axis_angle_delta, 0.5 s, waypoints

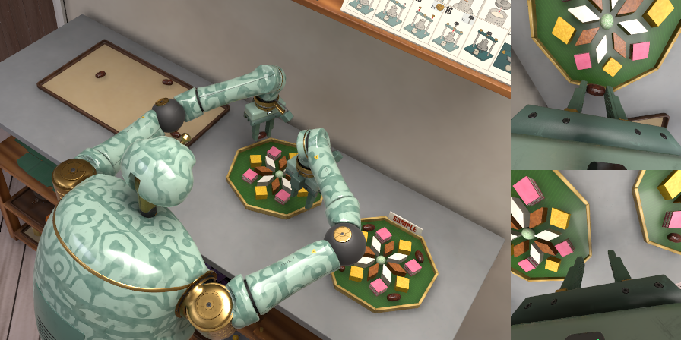R 595 -124 94, -1 0 -100, -9 -100 0, 44. L 696 119 93, -1 0 -100, -96 28 1, 33. Base. Camera -329 -685 1377, 52 42 -74, 68 -73 8

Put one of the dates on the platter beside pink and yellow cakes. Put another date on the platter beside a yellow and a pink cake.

right position: 0.0 0.0 0.0
left position: 0.2 0.0 -1.9; rotation: 0.38 0.03 -0.92 1.3; gripper: 3.1
